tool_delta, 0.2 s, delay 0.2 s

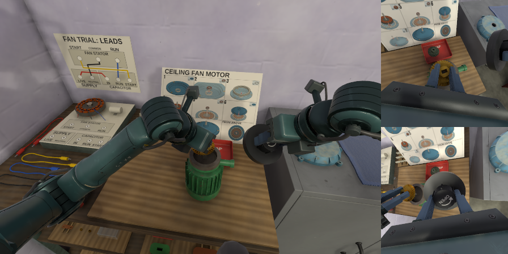R 196 321 325, -20 83 52, 98 19 8, 48. L 35 351 362, 41 75 52, 78 1 -63, 23. Base. Head 12 40. Camera 576, 0 64 77, 100 0 0

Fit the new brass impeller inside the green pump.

R500500499500500500491 L493509509498500501478 B500500500
